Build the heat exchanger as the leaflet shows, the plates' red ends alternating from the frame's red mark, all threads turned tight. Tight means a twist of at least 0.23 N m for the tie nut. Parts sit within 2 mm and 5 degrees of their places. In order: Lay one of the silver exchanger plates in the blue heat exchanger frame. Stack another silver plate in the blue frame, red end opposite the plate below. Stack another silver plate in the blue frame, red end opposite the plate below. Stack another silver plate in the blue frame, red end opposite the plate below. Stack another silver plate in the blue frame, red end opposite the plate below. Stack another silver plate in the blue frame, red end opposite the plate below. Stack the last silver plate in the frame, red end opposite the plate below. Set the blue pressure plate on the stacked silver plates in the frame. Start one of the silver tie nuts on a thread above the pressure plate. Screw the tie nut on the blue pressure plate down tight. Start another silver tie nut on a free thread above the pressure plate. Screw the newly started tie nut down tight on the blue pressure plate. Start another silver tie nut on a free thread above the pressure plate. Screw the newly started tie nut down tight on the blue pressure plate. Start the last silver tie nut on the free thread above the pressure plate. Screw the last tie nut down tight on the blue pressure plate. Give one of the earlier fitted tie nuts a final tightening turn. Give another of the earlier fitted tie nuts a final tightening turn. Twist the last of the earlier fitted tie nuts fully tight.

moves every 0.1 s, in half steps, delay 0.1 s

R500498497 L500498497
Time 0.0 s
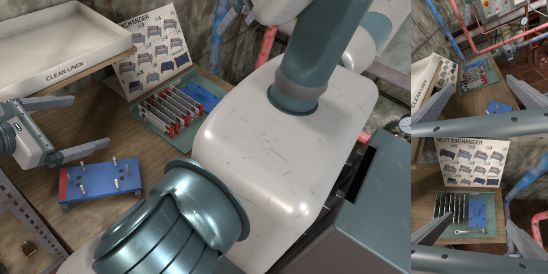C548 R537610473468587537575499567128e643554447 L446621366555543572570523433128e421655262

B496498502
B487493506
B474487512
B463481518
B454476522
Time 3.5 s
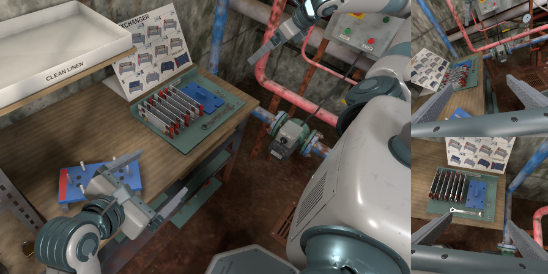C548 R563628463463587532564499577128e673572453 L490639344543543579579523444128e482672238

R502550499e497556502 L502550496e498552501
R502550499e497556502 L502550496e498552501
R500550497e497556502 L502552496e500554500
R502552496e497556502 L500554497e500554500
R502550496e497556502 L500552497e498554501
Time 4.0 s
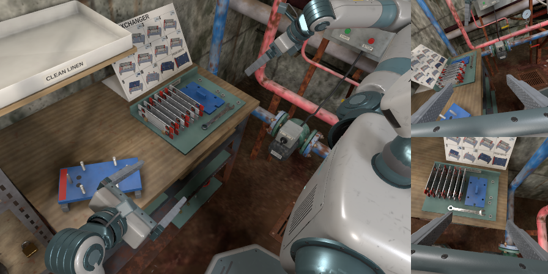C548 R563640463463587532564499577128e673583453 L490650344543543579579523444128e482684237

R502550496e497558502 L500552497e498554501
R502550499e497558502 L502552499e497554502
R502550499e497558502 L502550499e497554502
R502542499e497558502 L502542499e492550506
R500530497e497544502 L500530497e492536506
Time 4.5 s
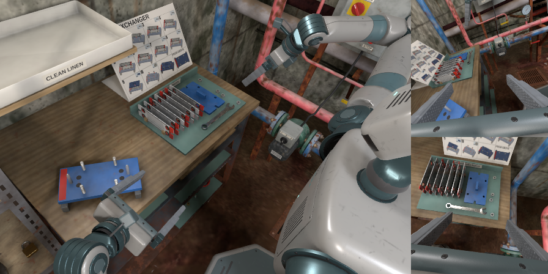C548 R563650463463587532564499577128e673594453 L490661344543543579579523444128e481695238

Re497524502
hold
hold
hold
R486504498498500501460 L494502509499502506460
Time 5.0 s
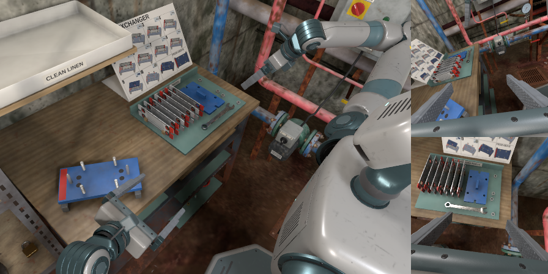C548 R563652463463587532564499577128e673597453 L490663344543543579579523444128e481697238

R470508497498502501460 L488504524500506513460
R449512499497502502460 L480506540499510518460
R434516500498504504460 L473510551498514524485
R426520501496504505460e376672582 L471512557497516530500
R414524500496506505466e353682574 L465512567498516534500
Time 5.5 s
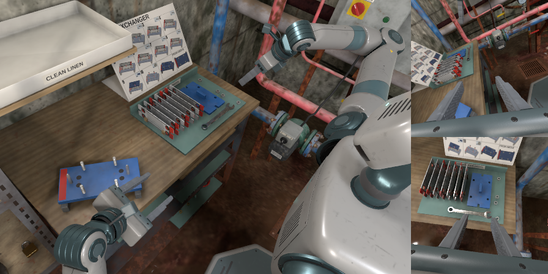C548 R553655463462587531565502576046e658615465 L486665352543550575571533438076e475694247

R402526500495506506500e344656556 L460512576498518537500
R388526498496506505500e334626543 L454514585497520542500
R368530492498504507500e325612528 L444516598498524550500
R358538485499504508500e333584515 L437520611497528555500
R357544468504502509500e342568505 L431520621496530561500
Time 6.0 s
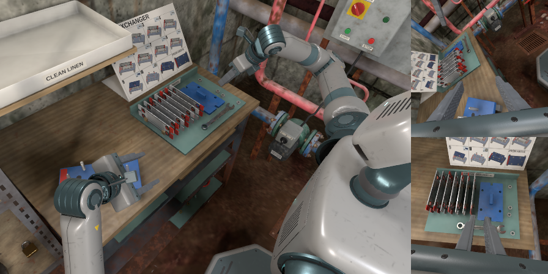C548 R529662463459586529568507573021e626642474 L475668372537564568547550427076e465685267

R364548450510500510500e352560494 L429520625496532564500
R377552431517496509500e364546490 L429520625496530564500
R390556418523494510500e374544483 L428518623497530562500
R409562421522492509500 L433516614498528557500
R425564434519492508500 L442512599498524550500
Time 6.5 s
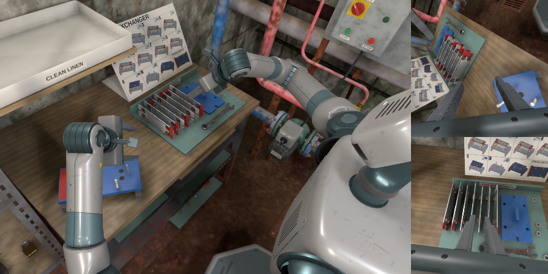C548 R504674451454580537566503575021e597653472 L461673398520578559505559419076e460670290

R446562456512494506500 L457508576499518538500
R463558475508496504500 L470504553499512528500
R480546490 L483502528501506517500
R488532497
R494516499
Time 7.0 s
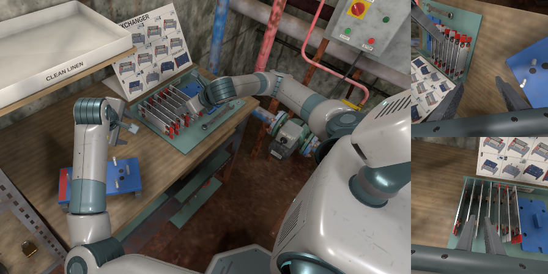C548 R495685446451577541564500577021e591660468 L454675409510582556486557419076e459663299

hold
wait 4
L500496497
R502496496 L501496494
hold
hold
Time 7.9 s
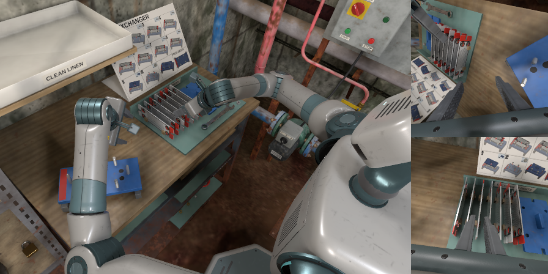C548 R495686446450577541564500577021e592661468 L454674409510582556486557419076e459663299

R500496497
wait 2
R499504498
R496514501
R491528504
R488538507
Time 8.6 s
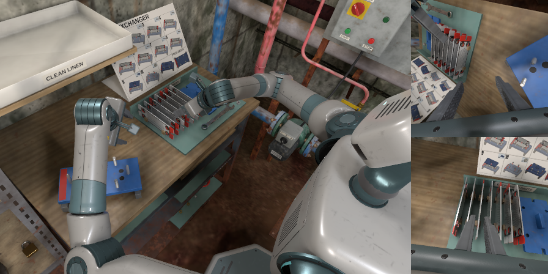C548 R495687446451577541564500577021e592662468 L454674409510582556486557419076e459663299

R487544510
R487546510
R489538508
R491528504
hold
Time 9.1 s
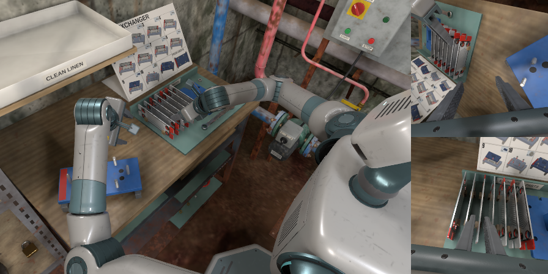C548 R492697448451577541564500577021e593665467 L454674409510582556486557419076e459663299

R499504498
hold
hold
R502498499501502502480
hold
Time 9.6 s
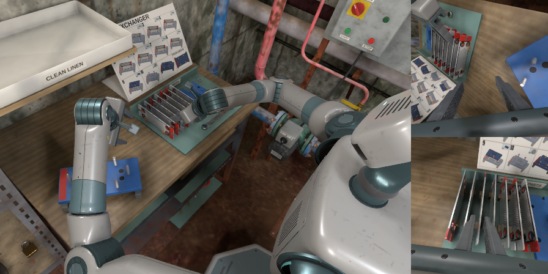C548 R491698449450577541564500577018e594666466 L454674409510582556486557419076e459663299

hold
hold
R500492497 L502496499
R500480497 L503496500
R500460497 L504496505
R500436497 L504498509
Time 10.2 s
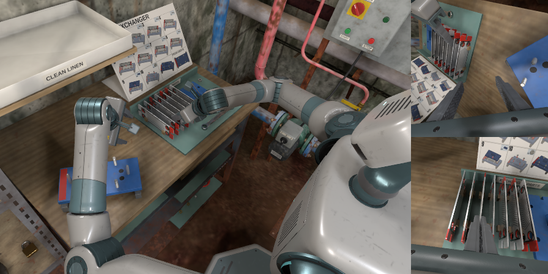C548 R491696449450576542564500577002e593665467 L454674409510582556486557419076e459663299

R498422494497498500500 L507498515
R494418492494496502500 L508498517
R485432484485490507500 L508498517
R475452474473484513500 L508498517
R466474463462478519500 L508498517
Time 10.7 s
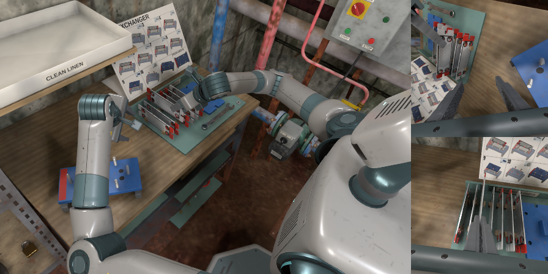C548 R489682447447578533560508579002e591658469 L456674413510582556486557419076e460662302

R459490456453474524500 L507496520
R454498450445470527500e555528496 L507496520
R453500448443470528500 L507498520
R452498446442470529500 L506498518
R453496448442470529500 L508498517e511502522
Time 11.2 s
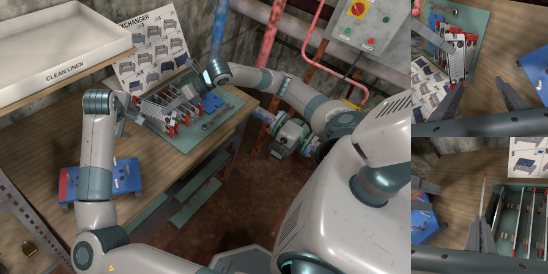C548 R479681436430570487536551578002e601663469 L457674418510582556486557419076e461660306

R455496451443470528500 L508496517
R458494454445472527500 L508498517
R464494462453476524500 L507498515
R473494471462482519500 L506498511
R483494481475488514500 L505496506
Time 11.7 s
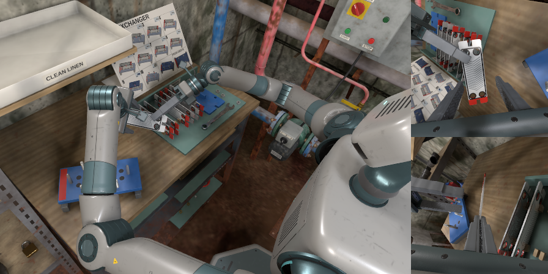C548 R472681428426549454514578561002e603672465 L458674421510582556486557419076e463660310

hold
R497494492
L500498497
hold
hold
L500502500502500499497
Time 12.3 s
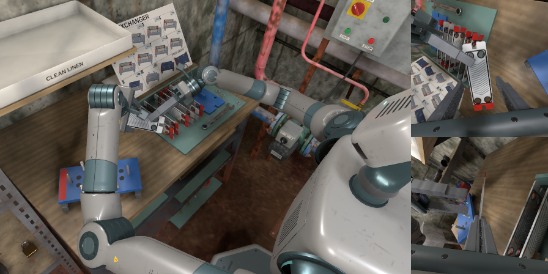C548 R470680427426544449510582557002e602674463 L458674422510582556486557419076e463660310

L501508504
L503518510
L503526518
L506530521
L506528521
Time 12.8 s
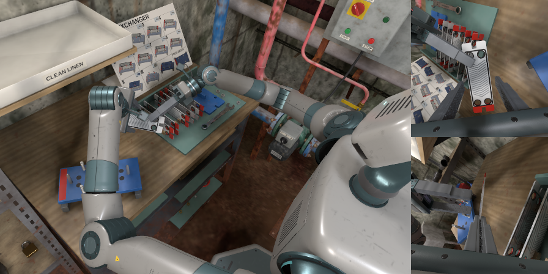C548 R470681427426544450510582557002e602674463 L458678424510582557486558419073e464661312

L504524515
L503516510
hold
L501502502500498500482
L502500499
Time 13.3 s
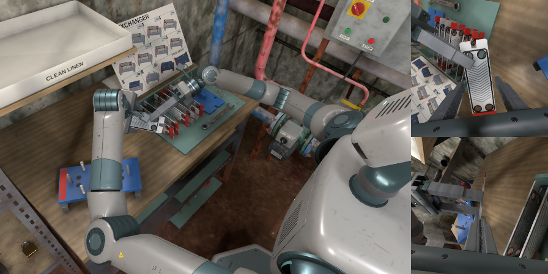C548 R470681427426544449510582557002e602674463 L459682428510582557486558420070e466663313

hold
L500498497500500500494
R502498496500500500518
hold
hold
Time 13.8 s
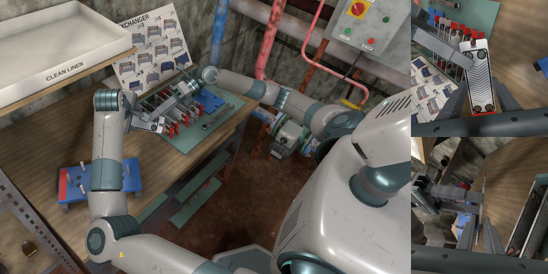C548 R471681427426544449510582557020e602674463 L459682428510582557486557419059e466662313

hold
R502496499
R511492504 L498500494
R521486511 L493500490
R536480521506502498500 L485498477496496501500
R545478526512506496500 L475492461490492500500
R543486523523512490500 L467480434480486500500e481474485
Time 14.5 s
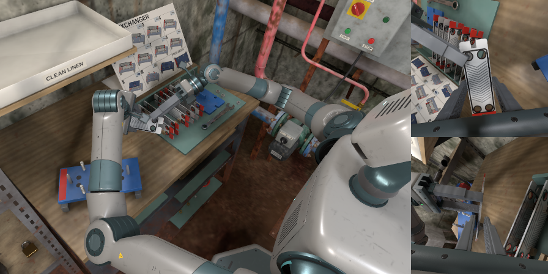C548 R474679430426545450511581558020e607671465 L457683426509583556487556418059e465662311

R535500516535518483500 L460470412472480499500e476462485
R524514509546524478500 L456470393463474498500
R518520504552528476500 L452476381458472497500e465438474
R515522503556532475500 L451490374456470498500e456422458
R514520505556532475500 L451500369456470498500e450408445
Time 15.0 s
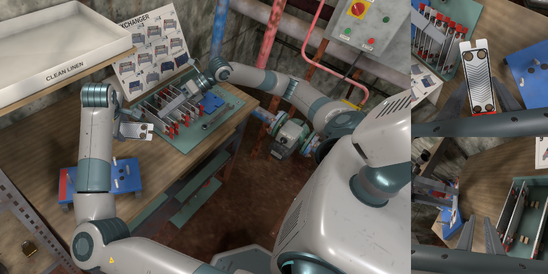C548 R481681432428566477530559575020e605663469 L449678407503593537502537407059e458652306

R515516506559532475500 L451508366455470497500e454402440
R515514506559532475500 L452512368455470497500e462404444
R516512505557532476500 L458516386462474496500e472418453
R515510503553530477500 L467520407469480499500e482438466
R514506502543524480500 L480520437480486500500e489458478
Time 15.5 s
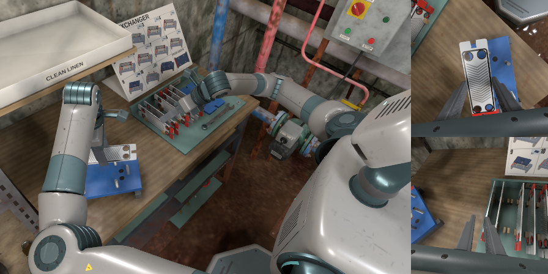C548 R484685434441577522555519581020e585663466 L439681381500600507522507403059e450634294

R513504500532518486500 L489516463e493474488
R510502500518510491500 L495510484496496501500
hold
hold
hold
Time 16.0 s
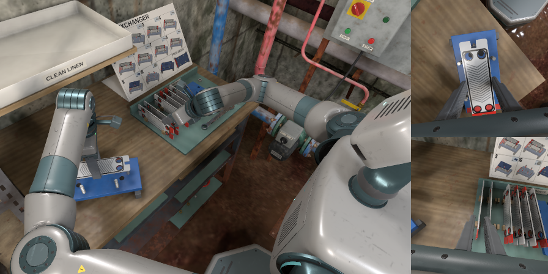C548 R485686434450576541564500577020e575663463 L437684375500600500527500404059e449631292

R500498497
hold
R499502498
R498510501 L503502498
R495522504 L503508498
R490534507 L502516499499500498500
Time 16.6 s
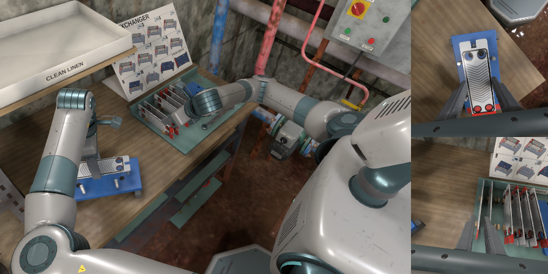C548 R485688435450576541564500577020e576663462 L437685375500600500527500404059e449631292

R487544510 L502524499
R486546511 L502532499
R489542508 L502536499
R492532506 L502538499
R494520502 L500536497
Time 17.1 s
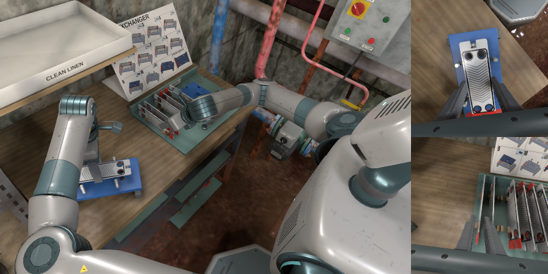C548 R482697437450576541564500577020e578667462 L437691375500600500527499404059e450635292

R497510500 L500534497
L500530497
L503524498
L503516498
hold
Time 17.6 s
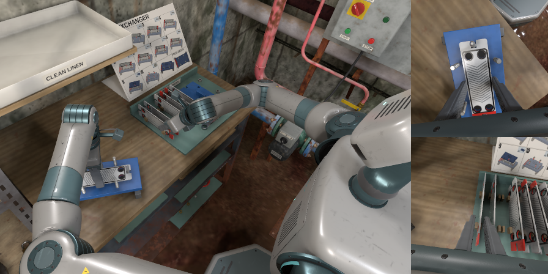C548 R482698437450576541564500577020e578668461 L437698375500600500527500404059e450638292

hold
hold
hold
R502498499500500500480 L500496497500500500517
hold
hold
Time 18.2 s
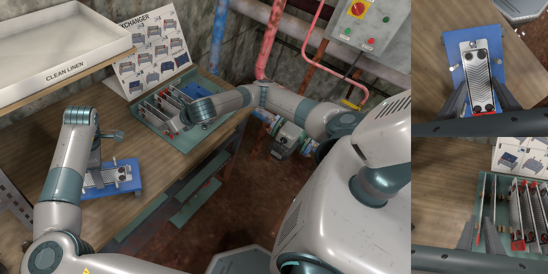C548 R482698437450576541564500577004e578668462 L437698375500600500527499404076e450638291

hold
L502498499
hold
R500492497 L502494499
R500480497 L502486499
R500460497 L502470499
R502436499 L502454499
R500422497498498501500 L503442500503502500500
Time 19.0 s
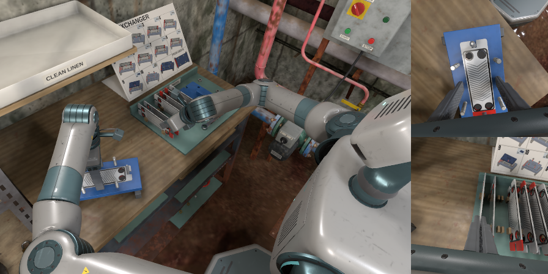C548 R482695437450576541564500577002e577665462 L437695375500600500527499404076e450636292

R498418494494496502500 L505438504
R493432490485492507500e503478510 L511440517508506501500
R486454485473486513500 L519448538516510501500
R481474482460478520500 L531458564526518501500
R479490479451474525500 L541468587534522502500
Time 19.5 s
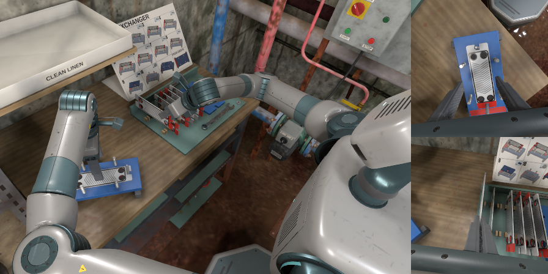C548 R480681436445578530559511580002e580661465 L439684379500600506523505403076e449631293

R476498475447470526500 L548474602540526502500
R475500474443470528500 L551476607541528501500
R475498474443470528500 L551476607541530501500
R475496474442470529500 L553476608544530502500
R476494475443470528500 L550474605544528502500
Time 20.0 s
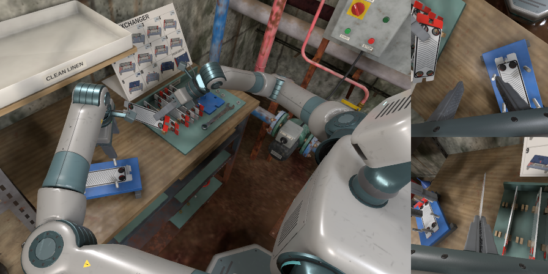C548 R475682430430570487536551578002e597665467 L448679401503595532504532405076e451635297

R479494479443472528500e535548481 L549476601541526501500
R481492485451478525500 L544478587537524502500
R486494488463484521500 L537482568528518501500
R491494492477490513500 L524486542518512501500
R497496492488494507500 L513490520511506502500
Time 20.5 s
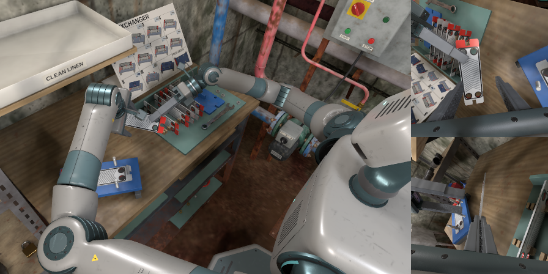C548 R471681427426547453513580559002e602674463 L457675420509584554488555417076e454641301

hold
hold
hold
hold
L503502500500500500497
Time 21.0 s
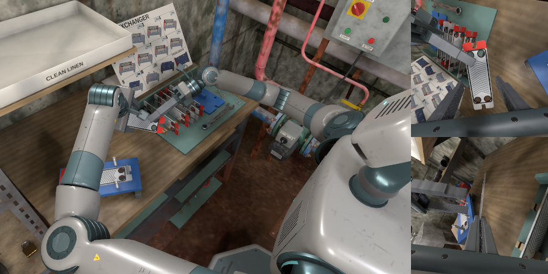C548 R470681427426544450510582556002e602675463 L458674422509582557486557419076e454642301

L504508505500500500497
L504518512e511518517
L505526516
L506530521
L506530521502500499500
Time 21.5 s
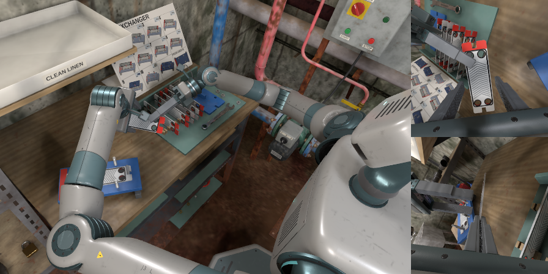C548 R470681427426544450510582556002e602675463 L459678425510582556486557419073e455644304

L507524515
L504518509
L504508505500500500500
L501502502500500500482
hold
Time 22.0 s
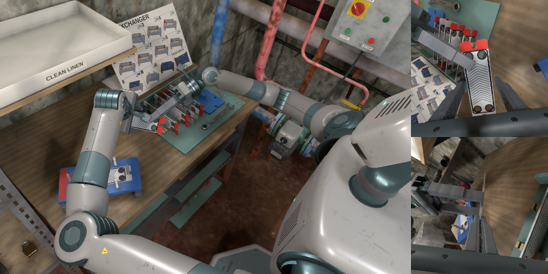C548 R470681427426544450510582556002e602675463 L460682428510582557486558419070e457646306

hold
hold
R500498497501500502518
L500498497500500500494
hold
R503496498500500500500
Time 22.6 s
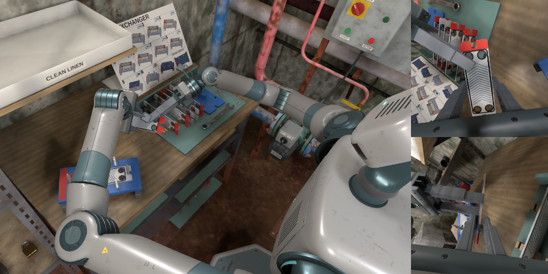C548 R470681427425544450510582557020e602675463 L459682428510582556486557419059e457646306

hold
R511492504 L498498494
R521486511 L493500490
R539480525506502498500 L485498477496498501500
R552478536511506494500 L474492459490494500500
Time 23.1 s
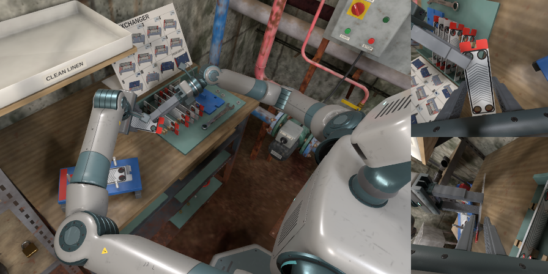C548 R474679430425545451511581558020e605673464 L458683426510583555487556418059e456646306

R561486544523512490500 L466480435480486500500
R562498548535518483500 L459470410472478499500
R560512549546524478500 L456470393463474498500
R559518551552528476500 L452476381458472497500
R558522554555530473500 L451490374456470498500
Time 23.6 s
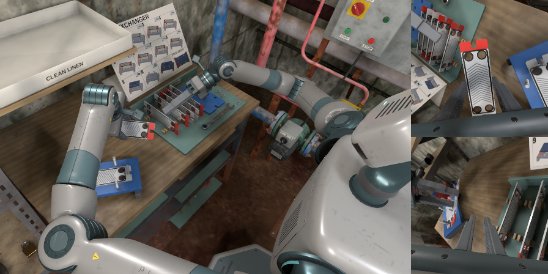C548 R486680439427563474528563573020e616662469 L450678409504592540499540408059e452637300

R558520556558530474500 L448502369454468500500
R559520558558530474500 L451510366454468500500
R558518556558532474500 L452512371456470498500
R558514554555532473500 L458518386460474498500
R556510550552530476500 L467520407469480499500
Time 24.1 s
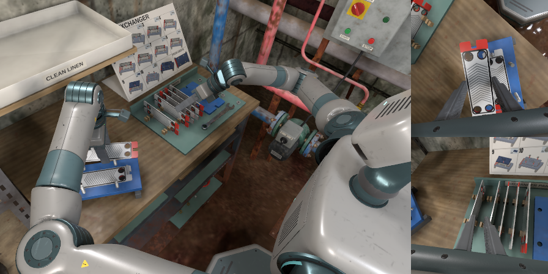C548 R498685451439577518553523581020e613657471 L440680383500600510520510403059e449630293

R546506540543524480500 L478520439479486499500
R535504529532516486500 L491516464
R521502514518510491500 L498510484
hold
hold
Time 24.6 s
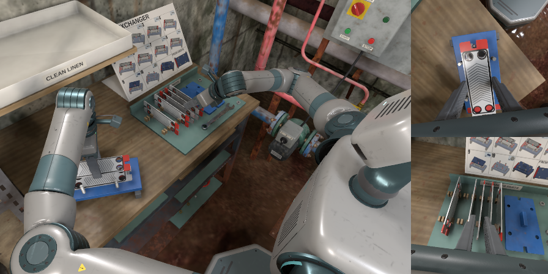C548 R504686457450576541564501577020e608657471 L437684375500600500526500404059e449630292

L500498497
L500498497
hold
R499502498 L500500497
R498508501 L500502497
R495520504 L500508497
R490534507 L500516497
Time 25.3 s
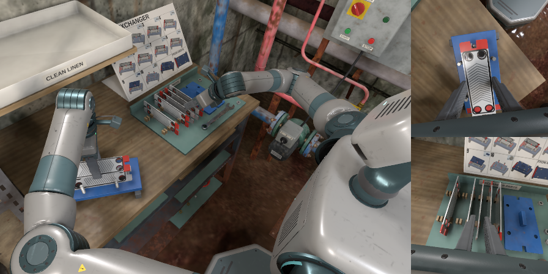C548 R504687458451576541564500577020e608658471 L437684375500600500526500404059e449630292

R487542510 L502522499
R486546508 L502528499
R488542507 L500532497
R491532504 L502536496
R494518502 L502536496
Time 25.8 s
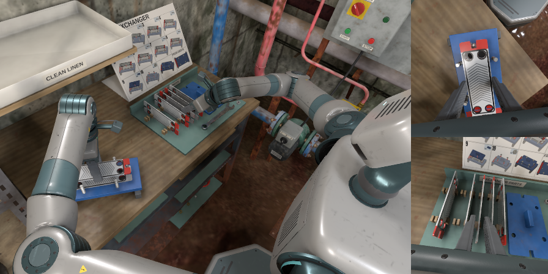C548 R502696460451577541564500577020e609662469 L437690375500600500526500404059e449634291

L500534497
L500528497500498500500
L500522497
R500498497 L502514499e505520506
L502506499500500500500e504516509
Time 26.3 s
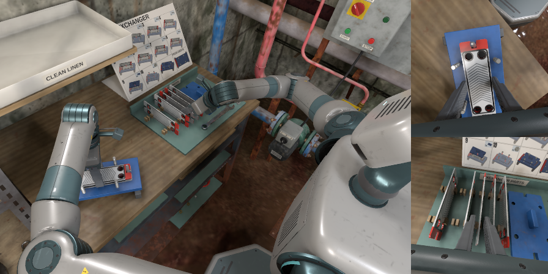C548 R501698460451577541564500577020e609662469 L437697375500600500527500404059e450637291

Le503508508
hold
hold
hold
R502498499500498500480 L500498497500500500517
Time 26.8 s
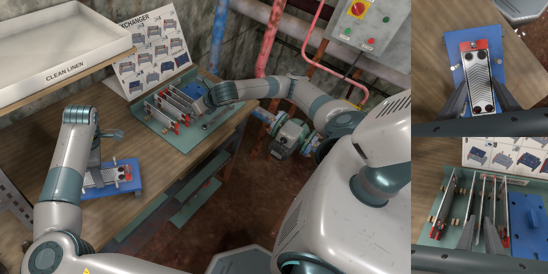C548 R501698460451577541564500577020e609662469 L437697375500600500527500404059e450638291

hold
hold
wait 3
R500496497 L502496496
R500486497 L502490496
R500472497 L500480497
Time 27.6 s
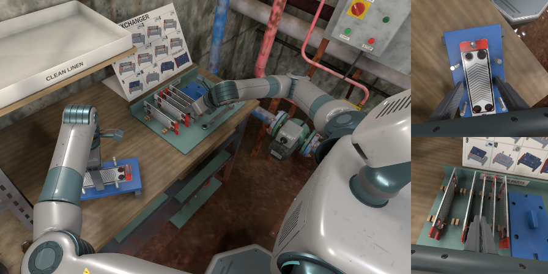C548 R501698460450577541563500577002e610662469 L437697375500600500527500404076e450638291

R500446497 L502464499
R500428497 L502450499
R496418491496498501500 L505440504503502500500
R488422484491496504500 L508438511506504501500
R470440467478488511500 L516446531513510500500
